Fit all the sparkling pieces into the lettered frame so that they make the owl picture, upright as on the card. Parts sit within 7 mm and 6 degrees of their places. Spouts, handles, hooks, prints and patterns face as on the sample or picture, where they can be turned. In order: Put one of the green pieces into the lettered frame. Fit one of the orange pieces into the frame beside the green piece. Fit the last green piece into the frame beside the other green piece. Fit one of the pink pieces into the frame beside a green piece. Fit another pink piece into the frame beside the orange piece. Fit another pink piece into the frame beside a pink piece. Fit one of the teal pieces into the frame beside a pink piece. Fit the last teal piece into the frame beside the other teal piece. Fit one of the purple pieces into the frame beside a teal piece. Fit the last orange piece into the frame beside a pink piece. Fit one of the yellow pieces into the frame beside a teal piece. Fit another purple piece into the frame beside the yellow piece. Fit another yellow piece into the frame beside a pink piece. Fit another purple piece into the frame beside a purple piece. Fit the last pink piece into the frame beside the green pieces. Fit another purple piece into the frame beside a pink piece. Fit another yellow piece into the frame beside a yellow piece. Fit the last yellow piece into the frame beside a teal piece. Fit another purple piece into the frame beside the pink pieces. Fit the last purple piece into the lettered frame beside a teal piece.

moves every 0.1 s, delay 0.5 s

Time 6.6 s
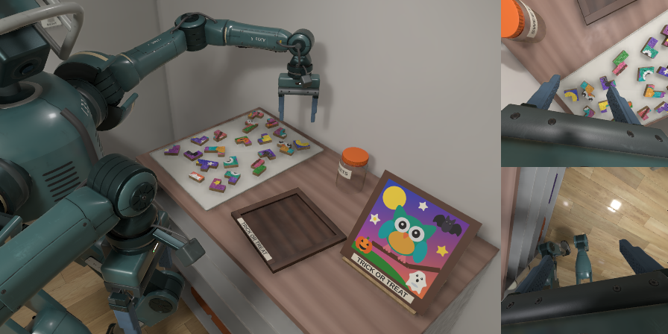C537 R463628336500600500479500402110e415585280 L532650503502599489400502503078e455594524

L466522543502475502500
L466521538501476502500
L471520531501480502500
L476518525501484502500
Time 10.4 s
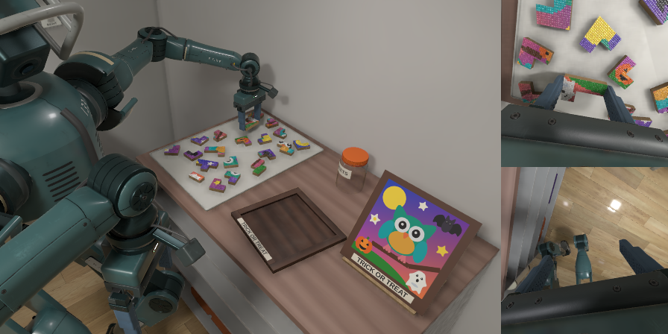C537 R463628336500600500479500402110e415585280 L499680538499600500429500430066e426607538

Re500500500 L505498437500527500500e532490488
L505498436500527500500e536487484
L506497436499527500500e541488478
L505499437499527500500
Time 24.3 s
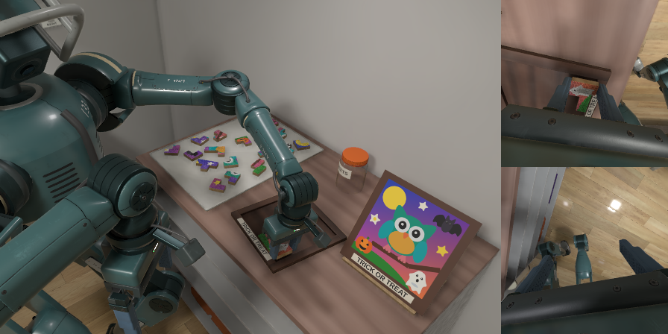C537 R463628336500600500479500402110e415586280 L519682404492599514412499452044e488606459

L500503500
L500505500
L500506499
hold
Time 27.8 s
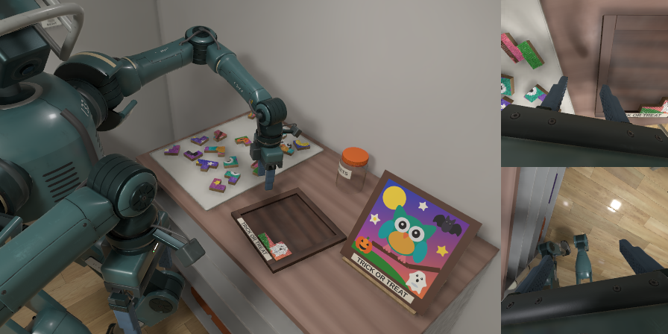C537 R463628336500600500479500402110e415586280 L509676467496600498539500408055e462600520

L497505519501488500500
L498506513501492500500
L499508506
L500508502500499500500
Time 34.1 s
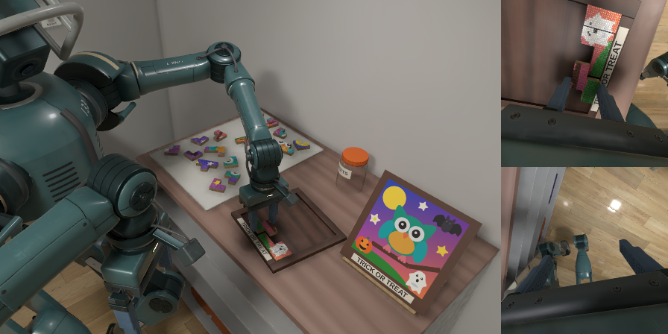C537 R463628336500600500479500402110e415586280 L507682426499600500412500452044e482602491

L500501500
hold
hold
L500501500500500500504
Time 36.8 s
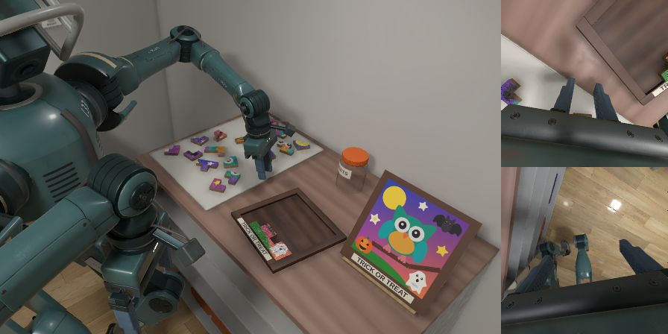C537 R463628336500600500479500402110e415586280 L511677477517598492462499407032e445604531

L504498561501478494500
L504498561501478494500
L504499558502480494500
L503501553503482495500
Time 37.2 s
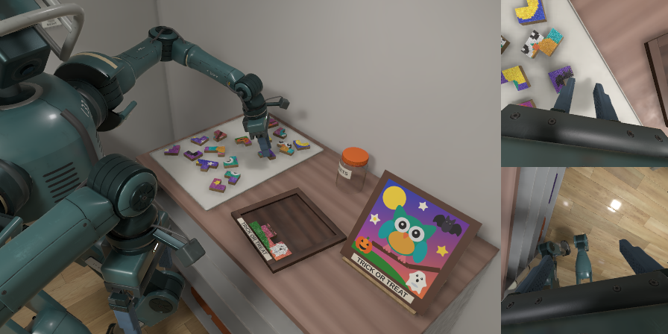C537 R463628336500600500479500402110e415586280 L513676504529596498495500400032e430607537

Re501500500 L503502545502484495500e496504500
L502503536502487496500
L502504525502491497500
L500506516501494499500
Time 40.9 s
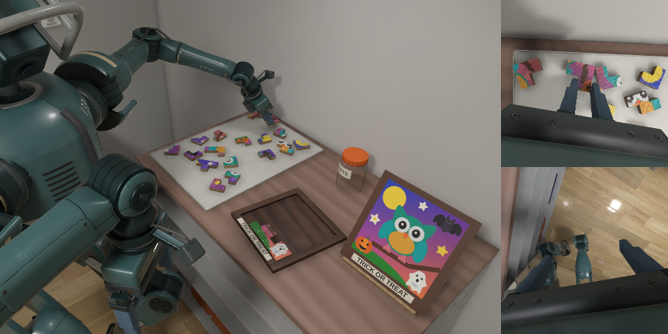C537 R463628336500600500479500402110e416586279 L515678542541589519541501409021e420608539

L494500438500524500500
L495499438499525500500
L494499439499525501500
L493499439500525501500
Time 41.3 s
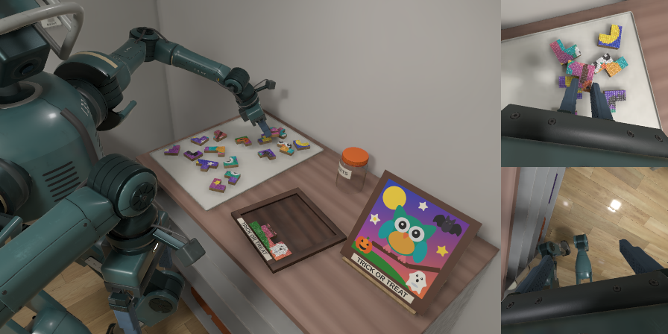C537 R463628336500600500479500402110e416586279 L513677518545589504509500400021e420608539

L493499439500525500500
L493499438499525500500
Re500500500 L493499440499524500500e538493485
L493500444500523500500e539491481
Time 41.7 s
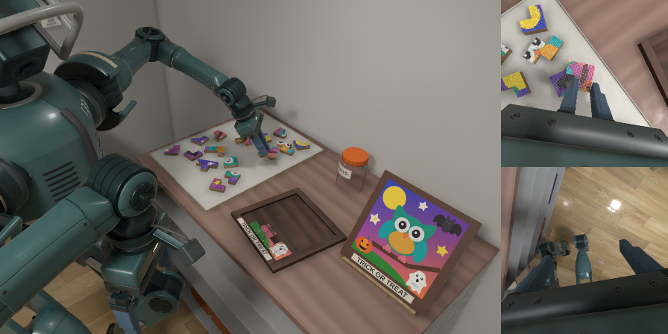C537 R463628336500600500479500402110e416586279 L511677491543589487471500404021e428607537

L494501449500521500500
L494503456500518500500
L496503465500514500500
L497504476499510500500
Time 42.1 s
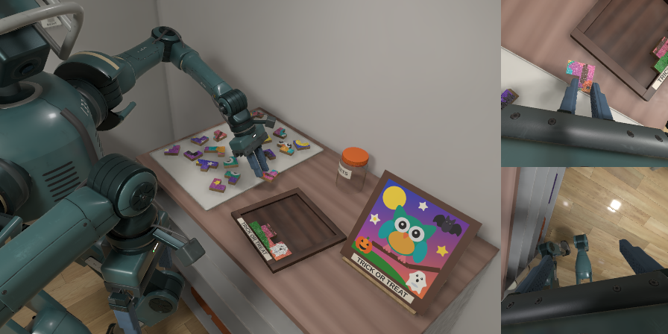C537 R463628336500600500479500402110e416586279 L507676464535589472437500422021e443605532

L498506485499506500500
L499507492500503500500
L500508497
L500505500
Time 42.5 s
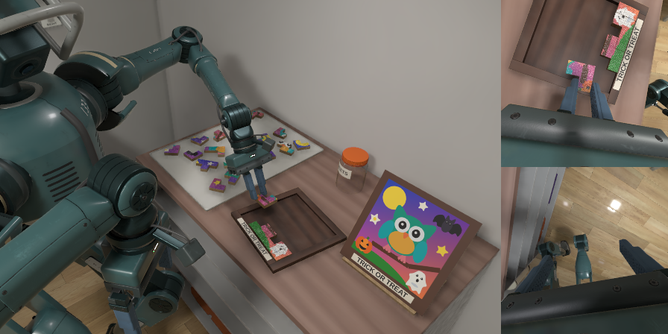C537 R463628336500600500479500402110e416586279 L505677443525590463417500444021e458603524

hold
L500500501
hold
hold
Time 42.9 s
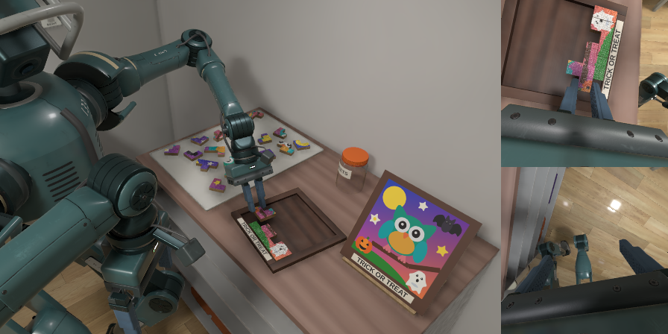C537 R463628336500600500479500402110e416586279 L504680437521590461412500452021e461604521

L500502500
L500504500499501500500
L500505500
L500506501
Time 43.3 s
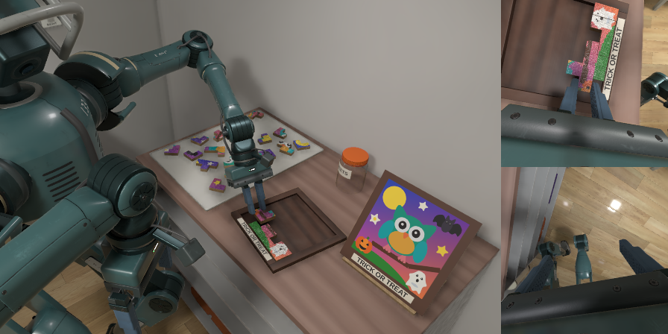C537 R463628336500600500479500402110e416586279 L504681437521590461413500451021e461604521

L500506499
L499506498
L499505499
L500503500
hold
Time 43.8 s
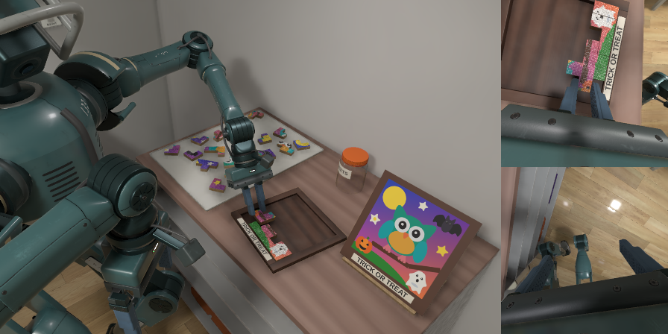C537 R463628336500600500479500402110e416586279 L504682437521589460412499452021e461605521

L500501500
hold
hold
L500501500500500501504
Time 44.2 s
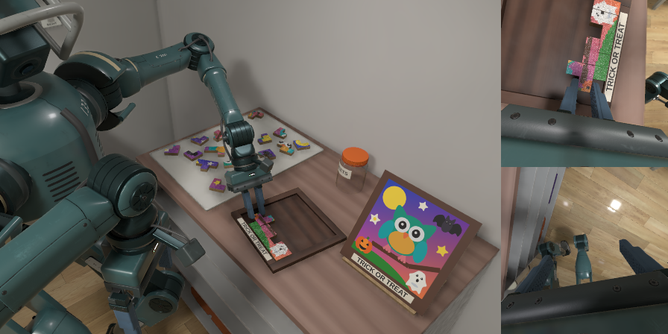C537 R463628336500600500479500402110e416586279 L504685436521589460412499452021e462606520

hold
hold
hold
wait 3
L500491500
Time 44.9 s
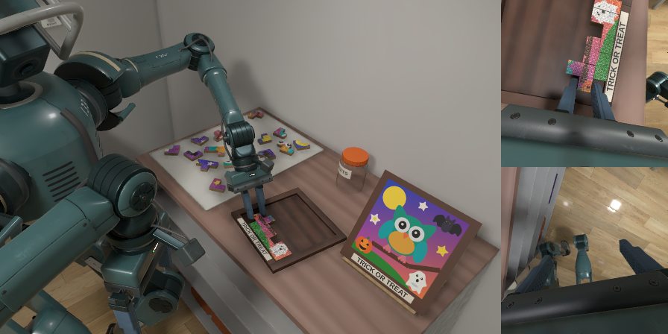C537 R463628336500600500479500402110e416586279 L504685436520589460412499452025e462606520

L499484501501500500529e496491502
L498485507501499500500
L496490516502498501500
L492494527503498502500
L489495535504497502500
L486496544505496503500
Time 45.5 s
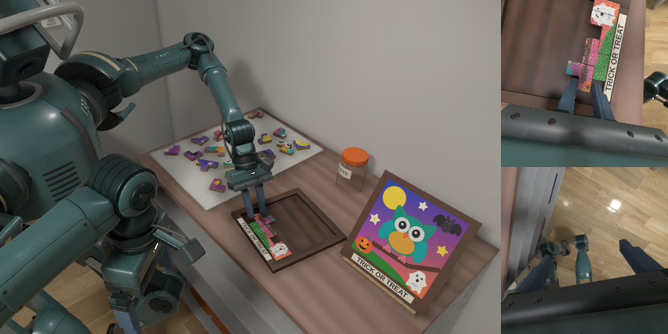C537 R463628336500600500479500402110e416586279 L504682437520590460412499452030e461604521

L484497550506495504500
L483498555507495505500
L482499557507495505500
L481499559507495505500
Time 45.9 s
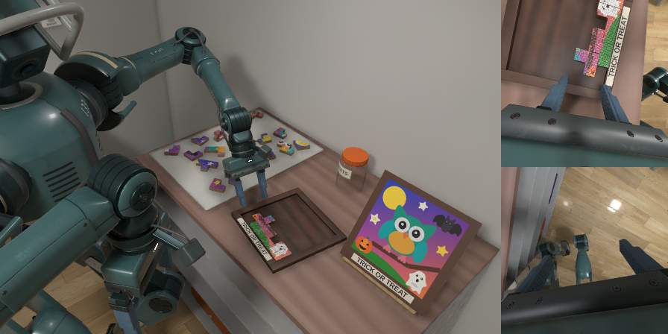C537 R463628336500600500479500402110e416586279 L500678447520592465414499449054e452604527

L481499559507495505500
L482500559507495505500e458511505
L482499559507495505500
L482499558507495505500
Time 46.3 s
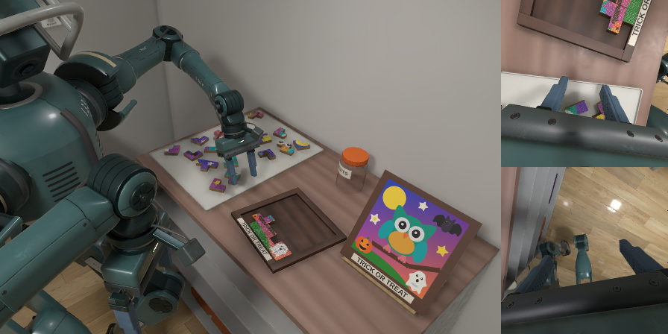C537 R463628336500600500479500402110e415586279 L493677471516596475418499443054e433606536

L481500558507495506500
L482500556507495506500e478505498
L484501550506495505500
L486502542505496504500
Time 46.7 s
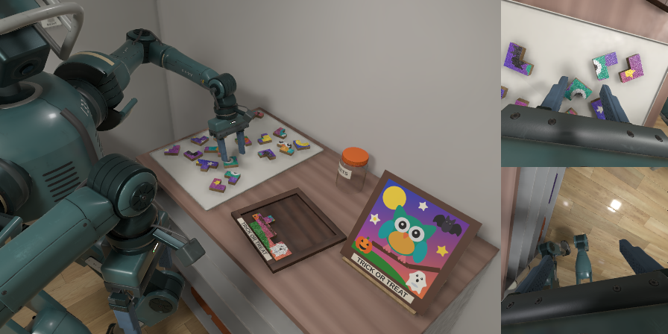C537 R463628336500600500479500402110e416586279 L485676497511598485423499437054e413611539

L489503535504497504500
L493505525503498503500
L496506516
L498507507502499500500
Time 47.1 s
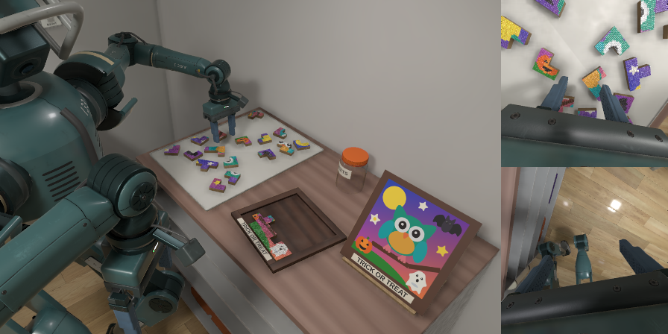C537 R463628336500600500479500402110e416586279 L477676521503600495428499431054e402612538

L499508502
L500505499500500500500
hold
L501500500
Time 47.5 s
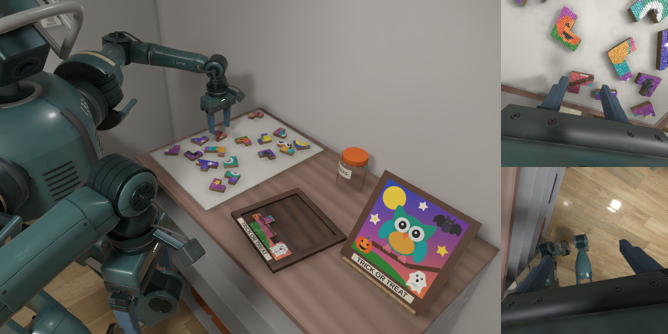C537 R463628336500600500479500402110e415586279 L473678532499600499430499429054e400612538

hold
L500501500
L500506500e501502500
L501511500e503504500
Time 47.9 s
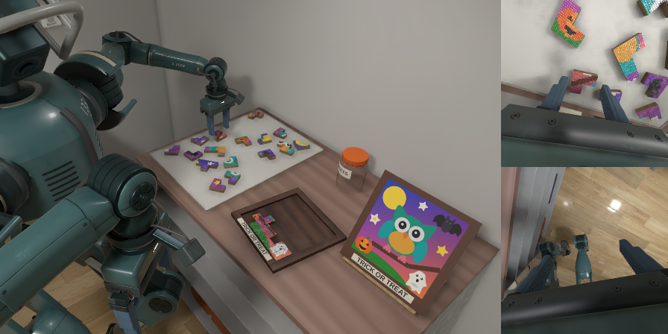C537 R463628336500600500479500402110e415586279 L473680533499600500430499428054e400611538

L501511500
L500510500
hold
hold
L500500500
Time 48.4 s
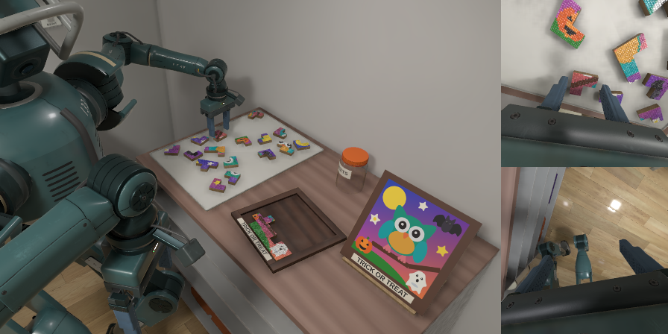C537 R463628336500600500479500402110e416586279 L473683533499600500430499428054e400612538

L500500500500500500487
hold
hold
hold
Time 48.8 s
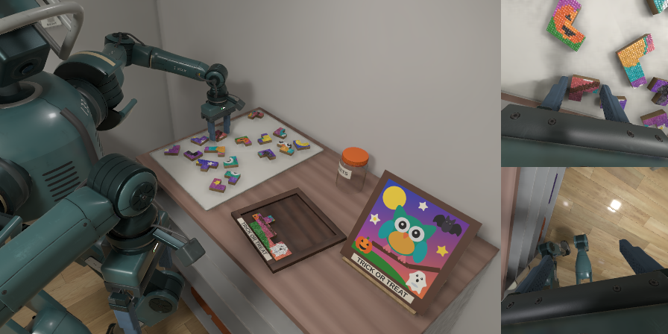C537 R463628336500600500479500402110e416586279 L473685533499600500430499428054e401612538

hold
L500500500500500500497
hold
hold
L500492500
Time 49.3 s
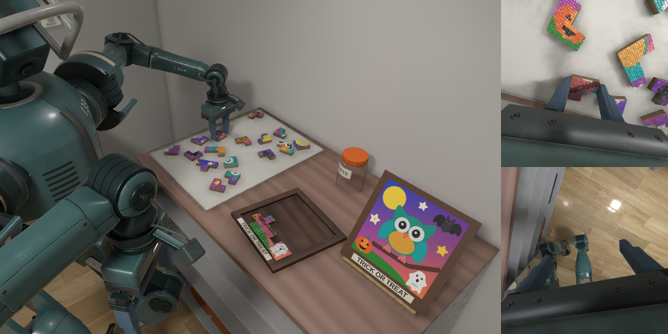C537 R463628336500600500479500402110e416586279 L473685533499600500430499428044e401612538

L500484498
L502485492500503501500
L507490485500507501500
L512494475500511500500
L515495465500515500500
L519496456500520500500
L521497450500522500500
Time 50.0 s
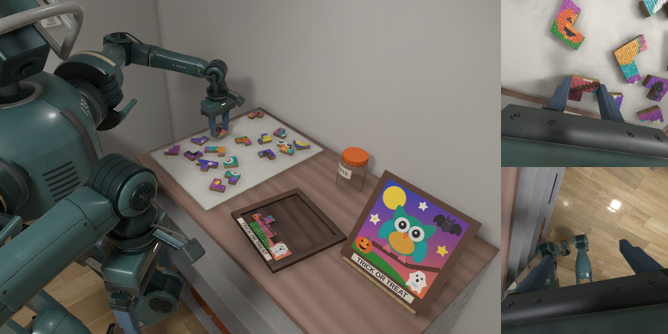C537 R463628336500600500479500402110e416586279 L473680531499600500429499429044e401612538

L523498446500524500500
L524499444500525499500
L525499442499526499500
L524499443499525500500
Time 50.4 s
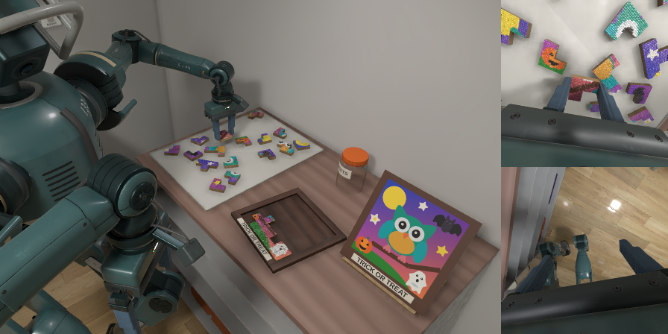C537 R463628336500600500479500402110e416586279 L480678517499600500415499448044e411609539

Re500501500 L525499443500525500500e557489477
L525499443500525500500e556488471
L525498444499525500500e553490465
L524499443499526500500
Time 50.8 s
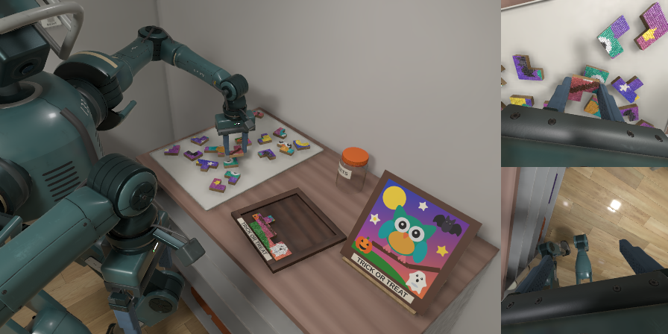C537 R463628336500600500479500402110e416586279 L490678492499600501401499483044e433606536

L524499443499526499500
L524499442500525499500
L525499442500525500500
L524499443500525500500
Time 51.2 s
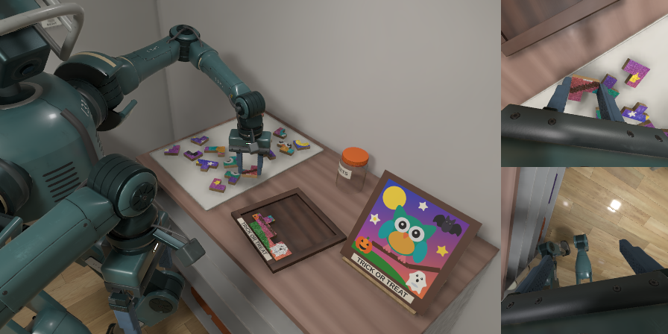C537 R463628336500600500479500402110e416586280 L501677467499600501402498522044e458601523

L522500447499524499500
L521501451499522499500e520501452
L518502459500518500500e514501458
L515503466500515500500
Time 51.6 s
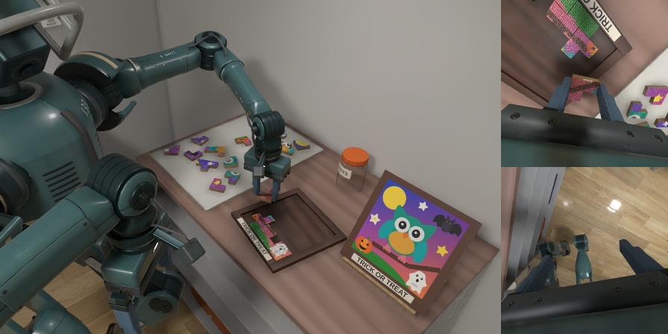C537 R463628336500600500479500402110e416586280 L512677441499600501418498558044e476601503

L510505477499511500500
L507506486499507499500
L504507493500503499500
L501508498
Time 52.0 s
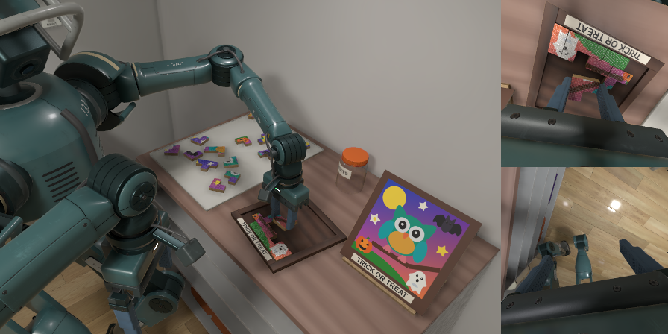C537 R463628336500600500479500402110e416586280 L522677420499600501442499581044e486602482

L500505500
hold
L500500500
hold
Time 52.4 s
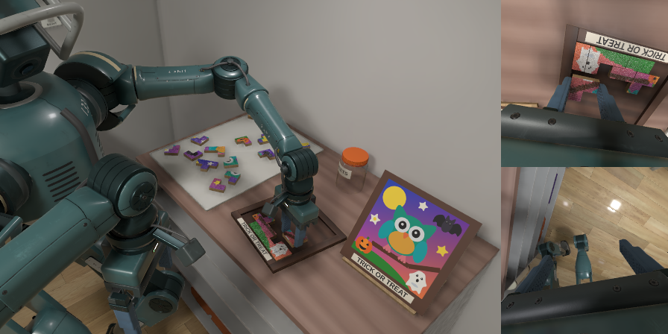C537 R463628336500600500479500402110e416586279 L525680413499600501452499588044e487605473

hold
L500502501
L499504501
L499505500
L500506500
L500506499
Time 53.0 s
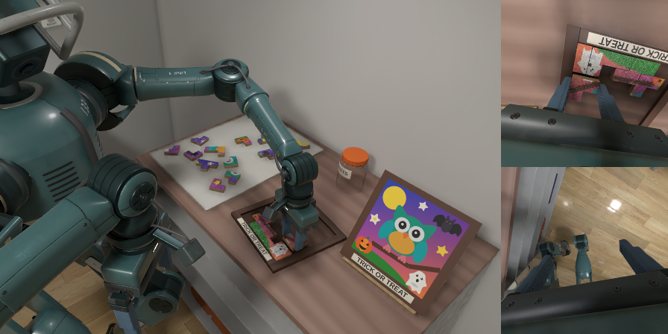C537 R463628336500600500479500402110e416586279 L525682412499600501452499588044e487605473

L500506498
L500505499
L500503500
hold
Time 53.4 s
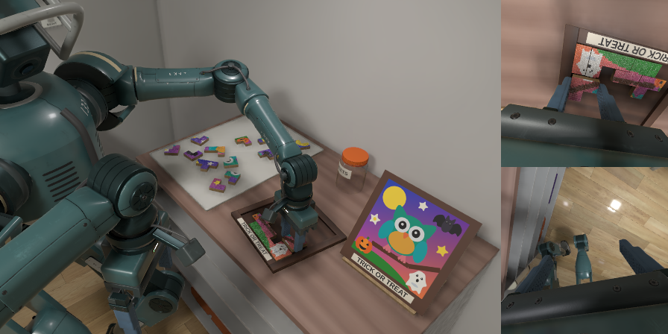C537 R463628336500600500479500402110e416586279 L525684413499600501452499587044e487606473

L500501500
hold
hold
L500501500500500500504
